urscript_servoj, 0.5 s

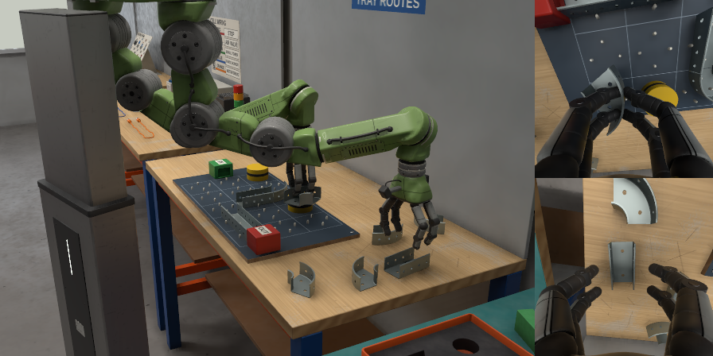R joints 51 2 61 40 133 130 0, 382 -566 908, 0 0 -100, 14 99 0, 69, tips 18 -43 146, 18 43 146, -18 43 146, -18 -43 147. L joints -53 30 13 70 120 147 56, 393 -215 922, 0 -1 -100, 45 89 0, 0, tips 18 5 145, 18 -8 146, -18 -11 145, -18 3 144. Torso joints 748. Base. Camera -654 -1227 1475, 64 70 -34, 73 -68 -2
servoj([0.8870, 0.0360, 1.0632, 0.7055, 2.3237, 2.2651, 0.0070]) # right
rq_move(115) # right
set_thumb([0.018, -0.043, 0.146]) # right
set_index([0.018, 0.043, 0.146]) # right
set_middle([-0.018, 0.043, 0.146]) # right
set_ring([-0.018, -0.043, 0.147]) # right
servoj([-0.9254, 0.5178, 0.2244, 1.2246, 2.0985, 2.5719, 0.9839]) # left
rq_move(255) # left
set_thumb([0.018, 0.005, 0.145]) # left
set_index([0.018, -0.008, 0.146]) # left
set_middle([-0.018, -0.011, 0.145]) # left
set_ring([-0.018, 0.003, 0.144]) # left
set_torso([0.748])
set_base([0.000, 0.000, 0.0000])

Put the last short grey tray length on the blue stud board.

servoj([0.8863, 0.0221, 1.0751, 0.7140, 2.3205, 2.2718, 0.0032]) # right
rq_move(114) # right
set_middle([-0.018, 0.043, 0.147]) # right
servoj([-0.9255, 0.5071, 0.2335, 1.2334, 2.0892, 2.5836, 0.9748]) # left
set_thumb([0.018, -0.014, 0.135]) # left
set_index([0.018, 0.023, 0.127]) # left
set_middle([-0.018, 0.014, 0.132]) # left
set_ring([-0.018, -0.020, 0.130]) # left
set_base([-0.002, 0.001, 0.0067])
